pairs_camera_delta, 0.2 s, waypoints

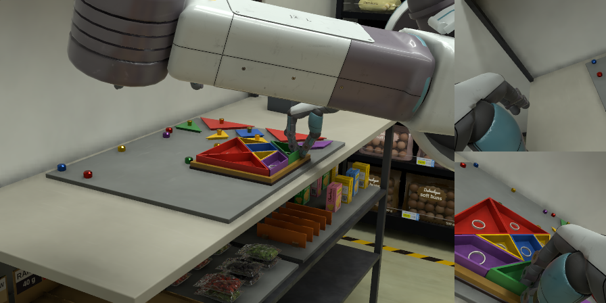R 193 -6 1699, -15 93 34, -83 -30 47, 0, tips 21 48 153, 33 65 155, 9 66 154. L -128 -135 1182, -1 96 30, 99 6 -16, 119, tips 22 14 152, 30 -130 154, 6 -130 154. Camera 549, 2 -96 -30

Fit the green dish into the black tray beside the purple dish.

R: position x=+0 y=+4 z=+1 thumb thumb_x=+2 thumb_y=+20 thumb_z=-7 index index_x=-2 index_y=-11 index_z=-4 middle middle_x=-1 middle_y=-10 middle_z=-5 | L: position x=+0 y=+0 z=+0
